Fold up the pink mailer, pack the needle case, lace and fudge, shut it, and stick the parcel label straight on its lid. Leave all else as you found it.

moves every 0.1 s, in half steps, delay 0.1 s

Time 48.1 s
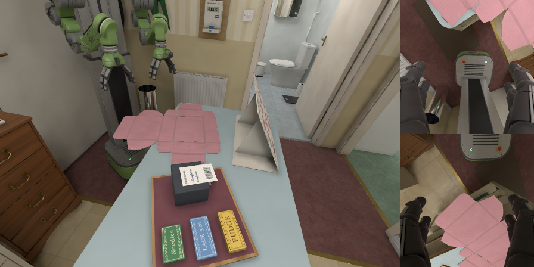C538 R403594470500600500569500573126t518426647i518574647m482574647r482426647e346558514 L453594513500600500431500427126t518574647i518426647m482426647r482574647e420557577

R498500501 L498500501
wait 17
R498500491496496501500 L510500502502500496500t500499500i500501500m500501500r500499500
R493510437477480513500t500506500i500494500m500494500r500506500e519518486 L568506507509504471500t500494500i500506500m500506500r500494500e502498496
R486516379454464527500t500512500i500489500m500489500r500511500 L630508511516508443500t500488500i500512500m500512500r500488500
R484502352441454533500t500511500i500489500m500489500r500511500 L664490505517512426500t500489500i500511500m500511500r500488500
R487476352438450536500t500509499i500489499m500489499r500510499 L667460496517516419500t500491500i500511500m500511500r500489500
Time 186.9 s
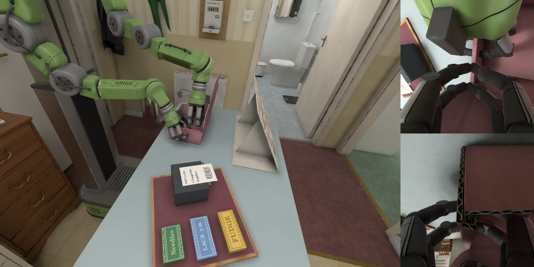C538 R492631414552585489522500598005t518490630i518510630m482510630r482489630e384568413 L502612411493594467521534592000t519510644i518499642m482494644r482505644e444539476

Rm500480486 Lt500502501i500496502m500499500r500500499
Lt500491496i500512493m500514492r500486492
Lt500481490i500525484m500525483r500475483
Lt500480489i500526482m500527481r500474481
Lt500486493i500519488m500522486r500479486
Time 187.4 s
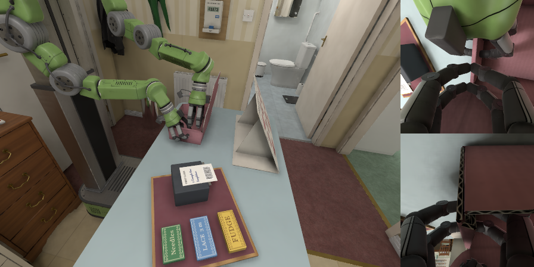C538 R492631414552585489522500598005t518490630i518510630m482510630r482489630e384568413 L502612411493594467521534592000t518509643i518499642m482495642r482504642e445539476

L498504501t500493497i500510495m500513493r500488493
L497510500t500500499i500501500m500504499r500497499
L497516500t500506501i500493503m500496502r500504502
L497516500t500505502r500503502
R498500501 L498514501
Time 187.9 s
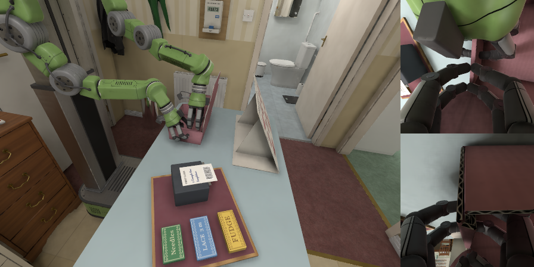C538 R492631414552585489522500598005t518490630i518510630m482510630r482489630e384568413 L502615410492594467521534592001t518513644i518496643m482493644r482507644e445539475

R498504501 L498514501t500491497i500511495m500513494r500486494
R498506501 L498512501t500481491i500525485m500526485r500474484
R498508501 L496514501t500479489i500527482m500529482r500472482
R498512501 L497516500t500483491i500523485
R498514501i500482489 L497520500t500483492m500529483r500473484
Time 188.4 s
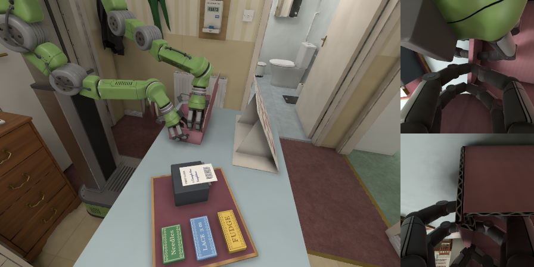C538 R492631414552585488522500598005t518490629i518510629m482510630r482489630e384568413 L502617411493594467521534592000t518509643i518499641m482494643r482503642e445540475

R498516501 L496522498t500483492m500530483
Lm500531482r500473484
Lt500487494i500519489m500527485r500477488
Lt500491497i500514494m500522490r500482493
Lt500495499i500509497m500517493r500488497
Lt500499501i500503500m500511497r500494500
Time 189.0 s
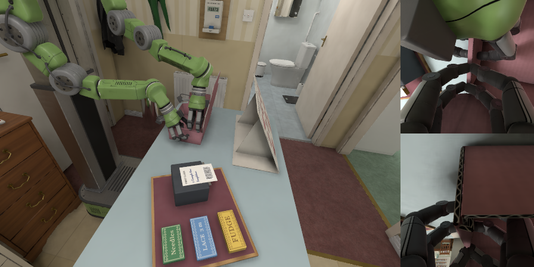C538 R492631413553584489522499597005t518490629i518510629m482509630r482489630e384568413 L502617411494594467521534592000t519508643i518498643m482492646r482502642e446540475

Lt500500501i500502500m500511496r500496500
L494526500t500499501i500504499m500514495r500495499
R498520501 L494532500t500498500i500506497m500516493r500493498
L494532500t500497500i500508497m500517493r500492498
Ri500481487 Li500509496m500519492r500492497
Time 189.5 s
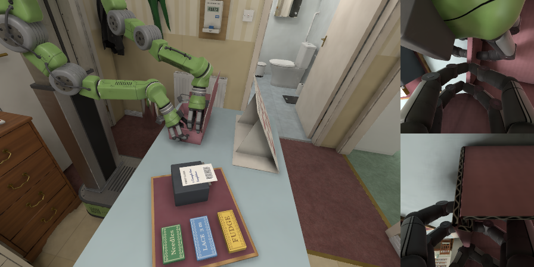C538 R492631413553584489523499597005t518490629i518510629m482509630r482488630e384568413 L502617411494594467521534592000t519508643i518496644m482490648r482499643e446540475

Lt500502502i500504499m500513495r500498501
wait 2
R497524503 L494536500
R497526503 L494542500
L494542500
hold
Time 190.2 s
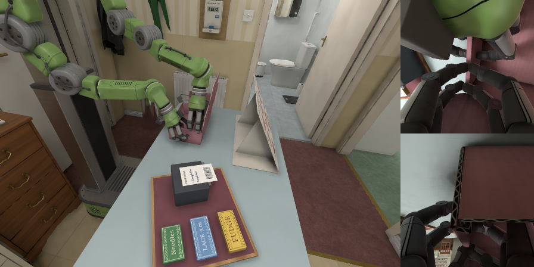C538 R492632413553584488523499597005t518489629i518510629m482509630r482488630e385568413 L502618411494594466521534591000t519507643i518495644m482489648r482498642e447540475

hold
R497528503 L494548500
R497530503498498504500 L494552500
R497532503
hold
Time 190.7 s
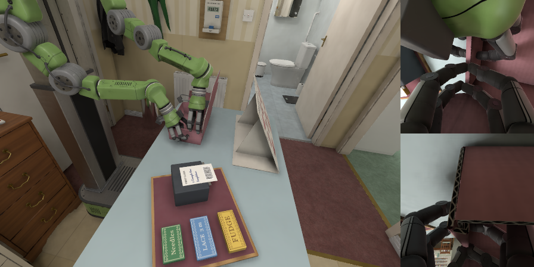C538 R492632413553584488523499597005t518489629i518510629m482509629r482488630e385568413 L502618410494594466521535591000t519507642i518495644m482488648r482498642e447540474

hold
L496538501
L496522501501500502500
R497530500 L496508498500500500500
R496530498 L497492503r500499500
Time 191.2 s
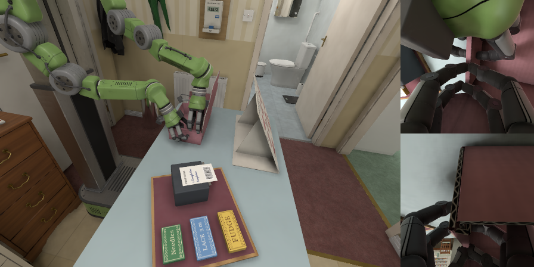C538 R493632414553584488523499597005t518489628i518510628m482509629r482488629e384568413 L502617411493594466521535591000t519508643i518495644m482489648r482499643e446540475

L500462524504500499500t500500501i500505498m500515494r500497499
L505436551509500498500t500497499i500506497m500516493r500494497
L506446583511500498500t500495498i500507497m500516492r500491496
L505474602513500499500t500501501i500497502m500505498r500502502
L501494574t500499502i500499503m500505499
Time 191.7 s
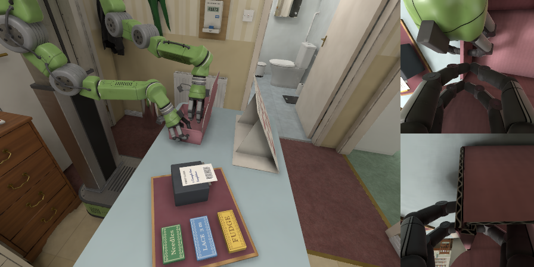C538 R493632414553584488522499598005t518489628i518510628m482510629r482488629e384568413 L502608420495595470522530593000t519510645i518497644m482491648r482502645e442540481

L502500530i500499502
Lt500496501
Lt500494500
R502502499500500500500 L502502499500500500500t500492497i500511495m500514494r500489495
Lt500484491i500524486m500526485r500476486
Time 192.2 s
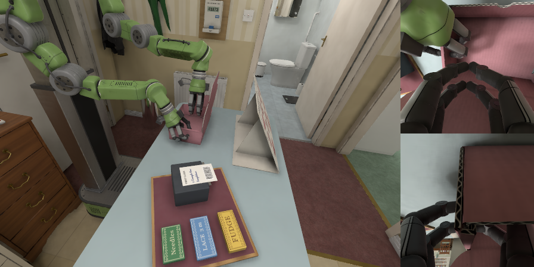C538 R493632414553584488522500598005t518489628i518510628m482510629r482488629e384568413 L502607430495596474522527594000t519508648i518495647m482492648r482506647e440540485

Lt499481489i500528483m500530482r500472483
Lt499476485i500534476m500536475r500466476
Lt500478486i500533477m500535475r500467477
Lt500480487i500530479m500532477r500470479
R494514500 L498498531504500499500t500487491i500522486m500523485r500479486
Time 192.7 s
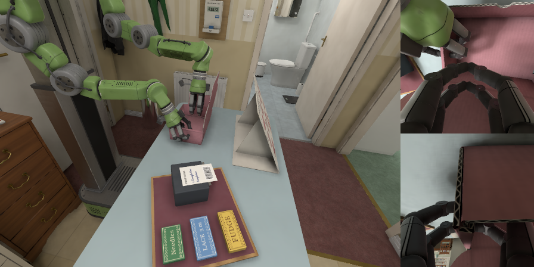C538 R493632413553584488522500598005t518489629i518510629m482510629r482489629e384568413 L503607430495596474522527594000t518506646i518496646m482494647r482504646e439541485

R490528498500500503500 L499494575510500499500t500494496i500512493m500513492r500488493
R489534499 L497494606511500498500t500500499i500501499m500503497r500499498
L500496615511500498500t500500499i500500499m500503498r500499499
L503498615513500499500
R487534498 L503496612513500499500r500498499
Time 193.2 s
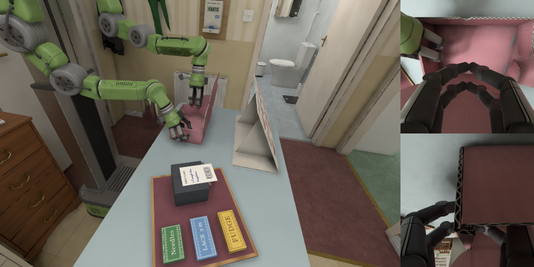C538 R493632413553584488522499597005t518489628i518510629m482510629r482489629e385568413 L502606449497598480522520595000t519509646i518495646m482493646r482506645e435542493

L502498581510500499500
L500500537506500500500
L501500507
hold
hold
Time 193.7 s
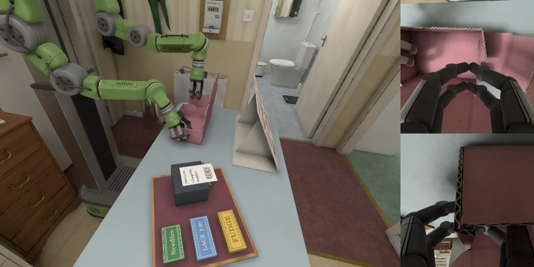C538 R493632413553584488522499597005t518489628i518510628m482510629r482489629e385568413 L502605465497599486522514596000t519509645i518495645m482493646r482506645e431542498

Li500502500
L503502500t500498500
L504504499i500503499
L506504498
Lt500504500i500497501m500496500r500506501
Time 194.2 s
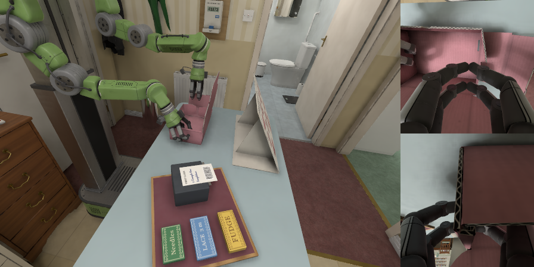C538 R493632413553584488522499597005t518489628i518510628m482510629r482489629e385568413 L503605465497599486522514597000t519509646i518495646m482493646r482506645e432542498

L502500499t500500501i500498501m500498500r500503501
Lm500499501
Lt500499501
Lt500508503i500492503m500493503r500507503
Lt500528506i500471507m500473506r500528507
